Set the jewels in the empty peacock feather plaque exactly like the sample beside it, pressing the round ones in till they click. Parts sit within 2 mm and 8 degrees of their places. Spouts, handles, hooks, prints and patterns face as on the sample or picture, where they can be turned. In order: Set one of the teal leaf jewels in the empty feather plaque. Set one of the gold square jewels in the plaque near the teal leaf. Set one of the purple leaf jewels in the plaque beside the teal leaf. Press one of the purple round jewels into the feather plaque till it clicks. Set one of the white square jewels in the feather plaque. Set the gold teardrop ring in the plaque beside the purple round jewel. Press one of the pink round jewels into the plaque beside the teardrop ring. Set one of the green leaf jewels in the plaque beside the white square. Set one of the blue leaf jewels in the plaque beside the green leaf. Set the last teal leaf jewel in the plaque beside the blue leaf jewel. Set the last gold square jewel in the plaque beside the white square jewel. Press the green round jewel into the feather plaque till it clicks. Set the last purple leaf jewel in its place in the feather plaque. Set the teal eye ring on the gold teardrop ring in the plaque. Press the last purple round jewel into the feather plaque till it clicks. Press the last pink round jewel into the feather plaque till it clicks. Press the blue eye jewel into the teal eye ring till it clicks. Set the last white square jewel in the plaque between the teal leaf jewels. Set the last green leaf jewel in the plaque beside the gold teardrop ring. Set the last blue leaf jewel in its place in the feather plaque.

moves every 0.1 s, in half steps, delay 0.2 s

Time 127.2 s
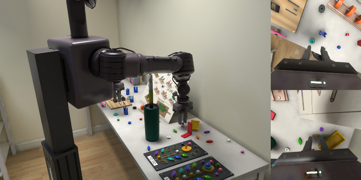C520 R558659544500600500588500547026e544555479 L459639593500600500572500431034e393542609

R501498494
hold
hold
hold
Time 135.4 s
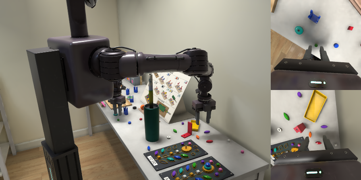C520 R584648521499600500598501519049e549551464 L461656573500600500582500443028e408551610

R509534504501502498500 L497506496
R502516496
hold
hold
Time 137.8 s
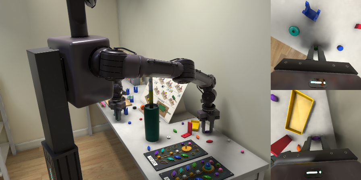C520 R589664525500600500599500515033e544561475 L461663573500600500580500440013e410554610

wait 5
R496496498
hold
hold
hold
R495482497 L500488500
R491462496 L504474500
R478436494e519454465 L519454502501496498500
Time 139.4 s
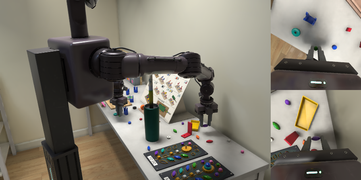C520 R583649525501600500599499516033e550549463 L466653575500600500582500443013e412549610

R405464495499498502500e503468475 L571456513500486500500
R407478496e502470486 L563464512500488500500
R416490496499498502500 L553470509500490500500
R438500495 L535482505500492500500
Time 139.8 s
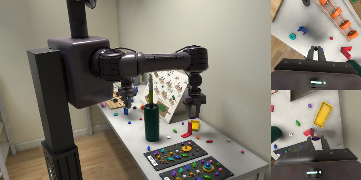C520 R562638523501600500599499517033e551542455 L483641578500600500588500453013e422544609

R461502497 L521490503
R482500500 L508494502501498498500
R494498499 L502496501
hold
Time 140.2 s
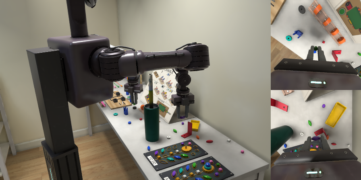C520 R553638523500600500598500518033e551543454 L489639579500600500590500456013e426543608

hold
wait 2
R500500500
hold
hold
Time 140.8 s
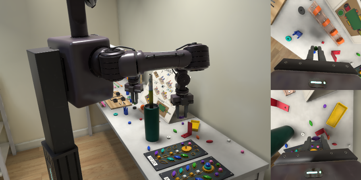C520 R553638523500600500598500518033e551543454 L489639579501600500590499456013e426543608

hold
B500500497
R498498499 B501499488
B503497475
B505495463
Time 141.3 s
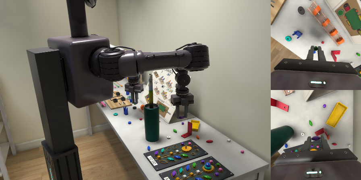C520 R554638520500600500599500515033e551543452 L491639578501600500589499454013e428543608

L503500495501500503500 B506493452
B506492442
B507491435
B508491430
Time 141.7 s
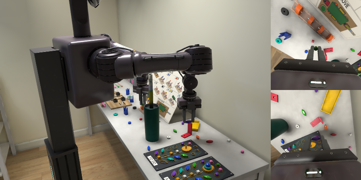C520 R562639503500600500600500502033e549543435 L507639568500600500582500443013e450543606

B508491427
L497498501 B507490425
B507490427
B508491431
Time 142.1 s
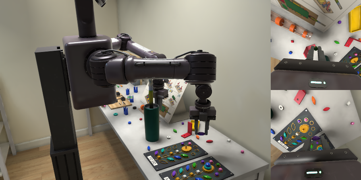C520 R569639467500600500597500477033e541543407 L532639544500600500565500424013e483543596

B507492436
B506493444
B505494455
B504496466
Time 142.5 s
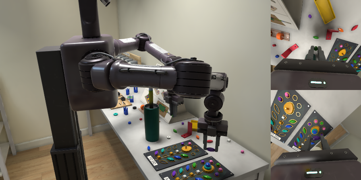C520 R569639439500600500592500460033e529543385 L547639522500600500550501414013e509543582

B502497478
L498498504498500499500 B501499490
hold
hold
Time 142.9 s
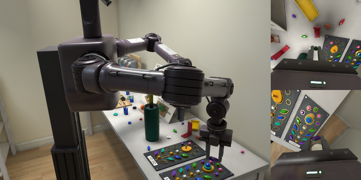C520 R567639431500600500589500455033e524543378 L550639515500600500545500411013e518543576

L497500501
hold
hold
hold
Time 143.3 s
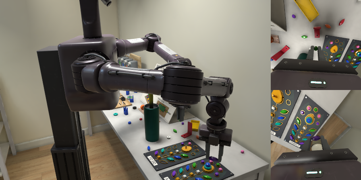C520 R567638432500600500589500455033e524543378 L550639515500600500545500411013e518543576

hold
hold
R488498503 L504502486500498500500
R476498504 L514508469500494500500
R459500507e495488491 L525518446500488500500
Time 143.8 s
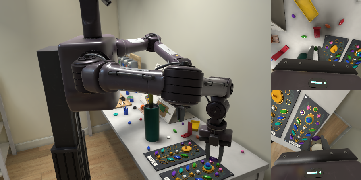C520 R566638432500600500589500455033e524543378 L551639514500600500546500411013e518543575

R447500510500498500500e493482490 L536528428501484498500
R444500511e494492493 L539538421501484498500
R449500509e494500493 L537546425500484500500
R464498507 L531552437498486499500
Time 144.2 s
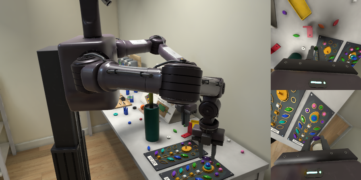C520 R558639434500600500590500455033e522541375 L557644503500600500554500416013e527548561

R478498505 L521554455499490497500
L514542475
L504528491
R496500503
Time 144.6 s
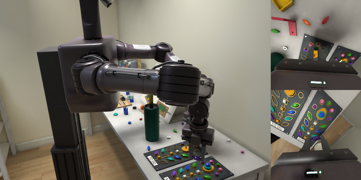C520 R551639435500600500590500455033e521540374 L564655490500600500561500421013e531555548

L497502501
R497498501 L499498502500498500500
hold
L497498501
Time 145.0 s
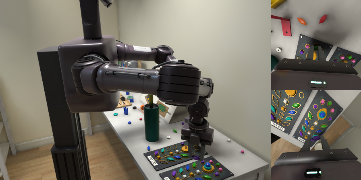C520 R551639435500600500590500455033e521541374 L564658489501600500561500421013e531557547

hold
hold
L496498503
R496498503
L498498504
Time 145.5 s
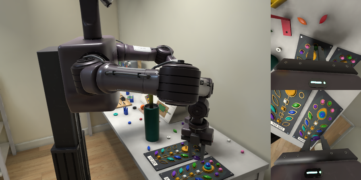C520 R551639435500600500590500456033e521541374 L564658489500600500562500421013e531557547

hold
hold
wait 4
L497504501
L499512502
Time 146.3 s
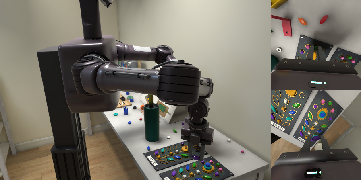C520 R551639435500600500590500456033e521541374 L564658490500600500562500421013e531556547

L499520502
L498524504
L496526503
L497524501
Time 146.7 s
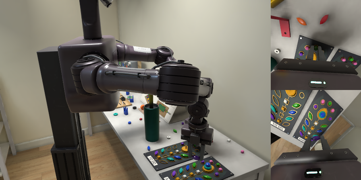C520 R551639435500600500590500456033e521541374 L565662490500600500562500421013e530559546

L497530501
L497534501
hold
hold
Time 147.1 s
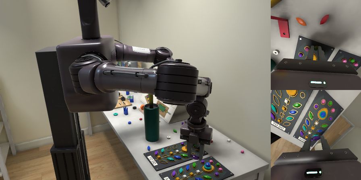C520 R550638435500600500590500456033e521541374 L565663490501600500562500421014e530559545

hold
hold
L496516500
L496506500
L496500500
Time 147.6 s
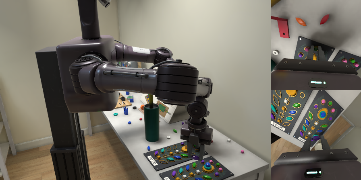C520 R551639435500600500590500456033e521541374 L565663490500600500562500421013e530559545

L496496500
hold
hold
hold
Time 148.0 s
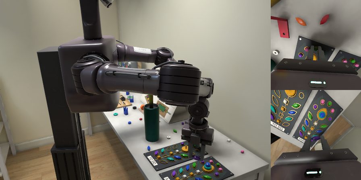C520 R551639435500600500590500455033e521541374 L565663490500600500562500421013e530559546

hold
L496498500499500502510
L496498500499500502507
hold
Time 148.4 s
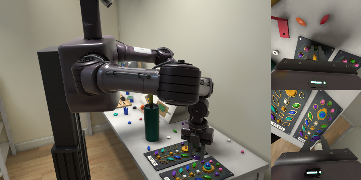C520 R551638435500600500590500455033e521541374 L565663490500600500562500421013e530559546

hold
hold
L499500502
hold
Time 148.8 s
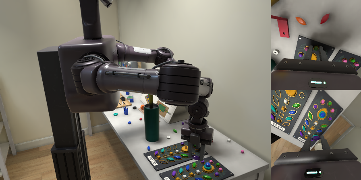C520 R551638435500600500590500455033e521541374 L564663490500600500562500421020e530559546

hold
hold
R496500503 L496480505
R496500505 L492460512501500498524
R491498509 L484442534501502498500
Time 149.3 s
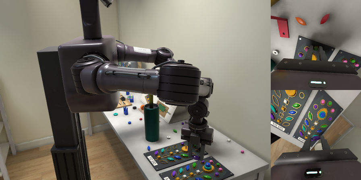C520 R551639435500600500590500455033e521541374 L564661490500600500562500421020e530559547

R486500511 L471432557
R482502514 L463436575499502502500
R481502518500498500500 L457448583499504502500e464464587
R478502523 L452460588500504500500e455470587
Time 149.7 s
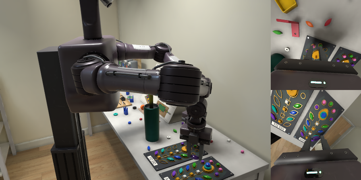C520 R549639436500600500590500456033e522541375 L560649498501600500561500421034e526551561

R476504524 L447468590e448478584
R473506525 L442476590502504501500e440482582
R471508524 L441484589
R471508524 L437490588499504502500
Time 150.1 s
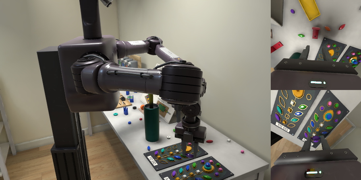C520 R545640441500600500590500456033e524542377 L549641518501600500559499419044e514545580

R473506525 L435494587499504502500
R471508524500498500500 L432496585502504501500
R472510522 L431496582502504501500
R474512523 L428496579500504500500
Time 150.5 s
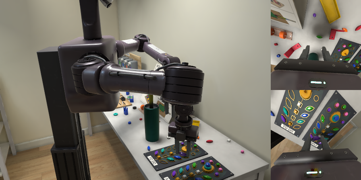C520 R538642447500600500590500457033e526544381 L533639539500600500556500417044e494545596

R474512523 L424498577500504500500
R474512523 L421498574
R475512521 L420498573502502501500
R475514521 L419500570502504501500
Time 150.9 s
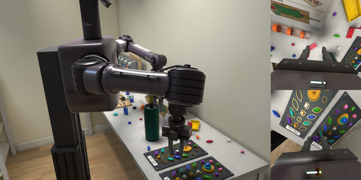C520 R533645452500600500590500457033e528547385 L519639554500600500554500416044e466547605

R475516521e511508527 L415502564500504500500
R475518519 L413506563500504500500e372486476
R476520518501498498500 L411508562e382472465
R480522515 L410510560502504501500
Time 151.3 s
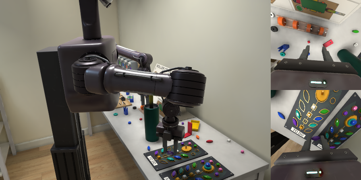C520 R528648457500600500590500457033e530549391 L501639569500600500552499414044e436546602

R482520514 L409514557
R483520512 L409518553500504500500e408474442
R487518509 L408522550500504500500e421478441
R491516505 L408530545500504500500e446466450
